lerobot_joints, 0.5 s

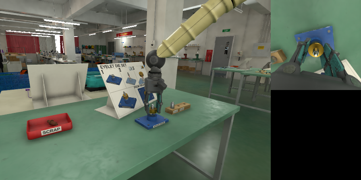R joints 148 5 12 104 -14 -47 64, 730 -151 72, 0 1 -100, 72 69 1, 41. Torso joints 455. Base. Camera 417 430 334, 56 -78 -26, -81 -59 3
{"j1.pos": 148.4, "j2.pos": 5.2, "j3.pos": 12.4, "j4.pos": 103.9, "j5.pos": -14.2, "j6.pos": -46.8, "j7.pos": 64.0, "grip.pos": 37, "t1.pos": 454.6, "forward.pos": 0.0, "left.pos": 0.0, "turn_left.pos": 0.0}

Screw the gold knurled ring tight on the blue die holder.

{"j1.pos": 149.9, "j2.pos": -7.9, "j3.pos": 1.4, "j4.pos": 104.0, "j5.pos": 8.2, "j6.pos": -45.7, "j7.pos": 108.2, "grip.pos": 25, "t1.pos": 454.8, "forward.pos": 0.1, "left.pos": 0.0, "turn_left.pos": 0.0}
